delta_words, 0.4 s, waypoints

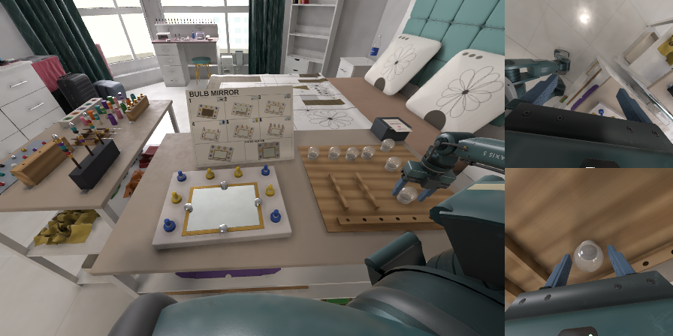R 520 491 413, -1 100 3, 95 1 -31, 66. L -413 244 28, 0 100 1, -50 -1 86, 110. Base. Head -26 42. Camera 1330, 0 67 74, 100 0 0

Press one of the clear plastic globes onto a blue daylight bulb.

R right 0 tipaway 0 close 32 L right 0 tipright 1 B500500500
